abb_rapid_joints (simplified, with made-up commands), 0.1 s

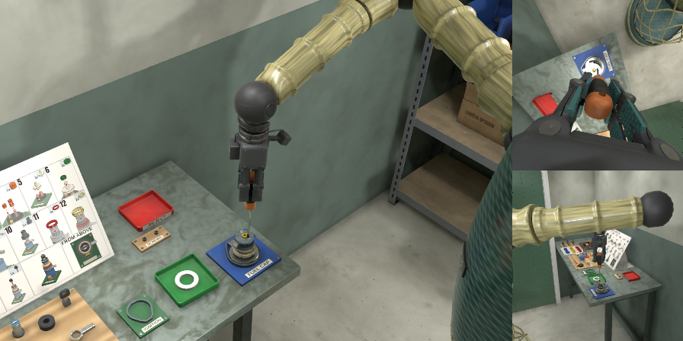R joints 106 60 63 122 89 74 -137, 618 -278 241, 2 0 -100, -29 96 0, 30. Torso joints 808. Camera 411 780 1201, 14 -75 -64, -98 -22 4
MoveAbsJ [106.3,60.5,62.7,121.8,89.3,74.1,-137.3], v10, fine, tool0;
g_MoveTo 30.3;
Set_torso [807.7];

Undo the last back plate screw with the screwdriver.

MoveAbsJ [106.8,60.5,62.6,121.9,89.6,74.4,-129.4], v20, fine, tool0;
g_MoveTo 21.5;
